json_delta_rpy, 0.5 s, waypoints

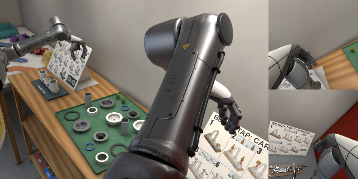R 668 -140 489, 0 0 -100, 100 0 0, 104, tips 9 -10 133, 25 112 135, 7 113 135, -11 113 131. L 318 792 257, 0 0 -100, -77 -64 0, 43, tips 14 -21 134, 26 -80 136, 7 -80 135, -11 -43 71. Base. Camera 432 -558 843, 14 85 -51, 99 -14 5

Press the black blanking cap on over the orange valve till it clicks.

{"right": {"position": {"x": -0.1, "y": 0.1, "z": 0.0}, "rotation": {"roll": 0.1, "pitch": 0.0, "yaw": 0.0}}, "left": {"position": {"x": 103.5, "y": -60.9, "z": -5.5}, "rotation": {"roll": -0.1, "pitch": -0.3, "yaw": -24.1}, "thumb": {"thumb_x": 0.3, "thumb_y": 0.3, "thumb_z": 0.0}, "ring": {"ring_x": 0.0, "ring_y": -0.3, "ring_z": -0.7}}}
